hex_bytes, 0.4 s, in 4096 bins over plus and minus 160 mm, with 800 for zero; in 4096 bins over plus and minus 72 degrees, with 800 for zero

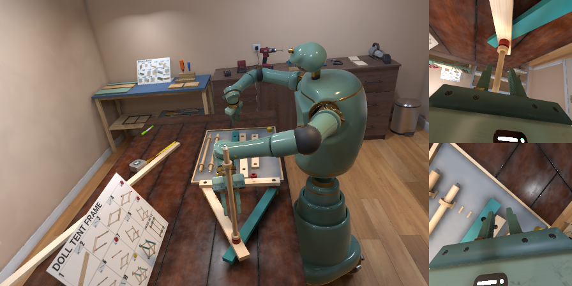R 42 717 1573, 4 94 33, 70 -26 66, 27. L -20 666 729, 4 70 -72, 100 1 7, 34. Base. Camera 825, -6 48 88, 99 12 0

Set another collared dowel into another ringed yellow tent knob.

8B430A76B6F8997BB4C217FB8017F9800800800AFE800800800
